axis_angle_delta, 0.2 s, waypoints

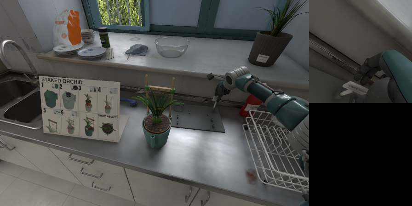R 716 -419 116, 0 0 -100, 93 -36 0, 24, tips 15 27 124, 23 66 126, 6 66 126, -10 40 66, -22 39 60. Base. Head -5 40. Camera 139 -12 591, 76 -6 -64, -8 -100 0

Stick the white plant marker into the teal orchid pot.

position: 0.0 0.0 0.0; gripper: 2.2; thumb: 0.0 0.2 0.0; index: 0.0 -0.3 0.0; middle: 0.0 -0.2 0.0; ring: 0.0 0.0 -0.1; little: 0.0 0.0 0.0
base: 0.0 0.0 0.0
head: -0.1 0.0
